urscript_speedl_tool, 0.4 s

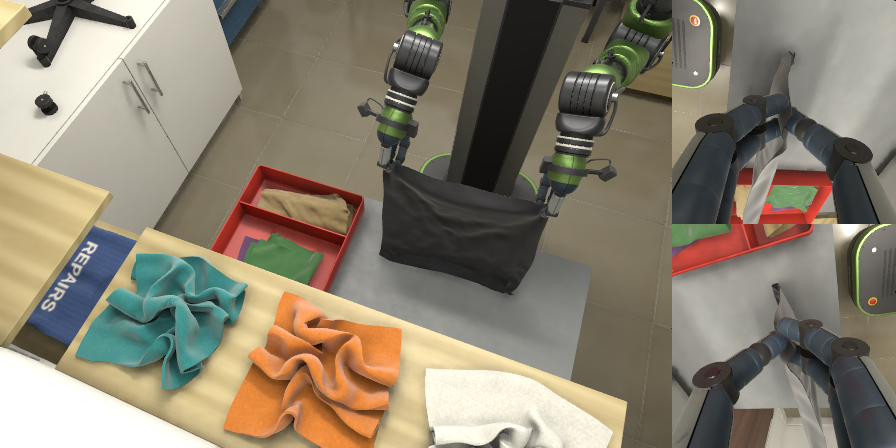R 49 885 623, -6 99 -15, 51 16 84, 0, tips 0 -6 146, 12 3 148, -12 4 148. L 345 887 502, -6 99 -15, -23 -16 -96, 0, tips 0 5 147, 12 -5 148, -12 -5 148. Base. Camera 1183, -7 88 48, 100 8 0

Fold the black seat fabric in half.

speedl(in_tool([-0.006, -0.001, -0.107, -0.11, 0.00, 0.00]), a=5) # right
rq_move(255) # right
set_thumb([0.000, 0.000, 0.000]) # right
set_index([0.000, 0.000, 0.000]) # right
set_middle([0.000, 0.000, 0.000]) # right
speedl(in_tool([0.005, 0.001, -0.109, 0.10, 0.01, 0.00]), a=5) # left
rq_move(255) # left
set_thumb([0.000, 0.000, 0.000]) # left
set_index([0.000, 0.000, 0.000]) # left
set_middle([0.000, 0.000, 0.000]) # left
set_base([0.000, 0.000, 0.000])
